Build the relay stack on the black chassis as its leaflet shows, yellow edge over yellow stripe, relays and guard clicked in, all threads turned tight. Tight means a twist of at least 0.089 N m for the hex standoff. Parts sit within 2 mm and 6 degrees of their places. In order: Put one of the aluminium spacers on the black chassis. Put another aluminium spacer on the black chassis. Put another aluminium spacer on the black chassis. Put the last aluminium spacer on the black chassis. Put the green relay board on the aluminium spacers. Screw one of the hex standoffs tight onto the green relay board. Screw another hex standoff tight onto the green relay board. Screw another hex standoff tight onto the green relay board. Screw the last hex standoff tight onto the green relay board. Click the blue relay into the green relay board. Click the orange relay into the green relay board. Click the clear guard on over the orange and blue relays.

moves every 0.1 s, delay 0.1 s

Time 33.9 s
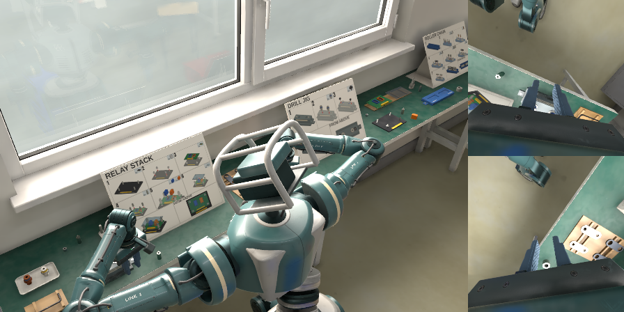C538 R548778559500600499401500513028e622732553 L423777460500600500436500423028e413730386

hold
L493501504
L485503509
L472505517501500501500
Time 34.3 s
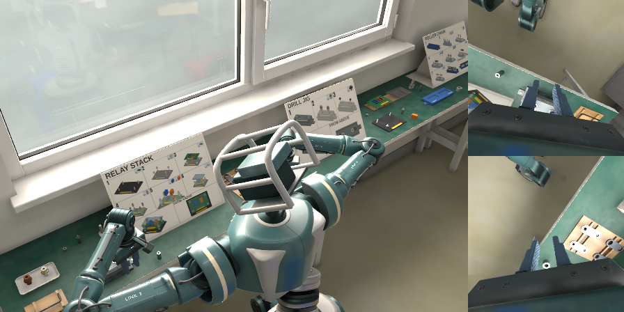C538 R549778559500600499401500513028e622732553 L420777461500600500436500423028e412730388

L462507523502500502500
L455508526502500502500
L454508527502501503500
L453508528502501503500e491491527
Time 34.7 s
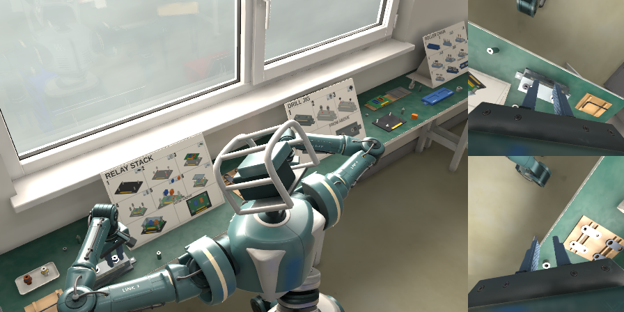C538 R548778559500600500401500513028e622732553 L402781472497600503436500423028e408727396

L453508528502500503500e492490528
L453507528502500503500e493491529
L453507528503500503500
L453507529503501503500
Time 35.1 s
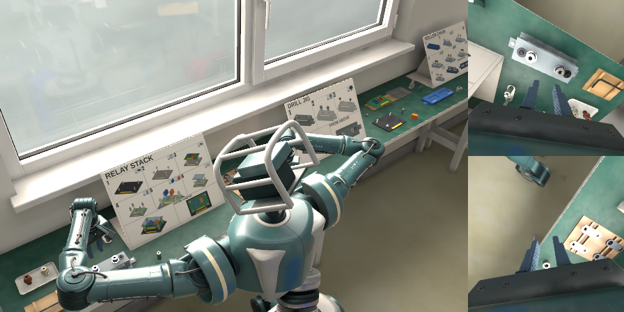C538 R548778559500600499401500513028e622732553 L382784483494600505436500423028e405724409

L453508529502501503500
L453508529502500503500
L454508528502500503500
L456510527502500503500e501506545
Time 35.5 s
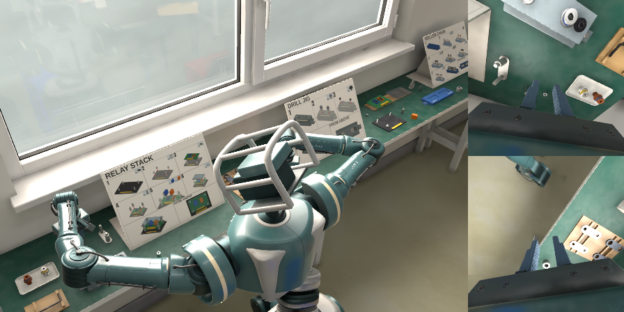C538 R548778559500600500401500513028e622732553 L362787495491599508435500424028e403725426

L460512525503500503500
L471513518
L483514511501500502500
L492510506
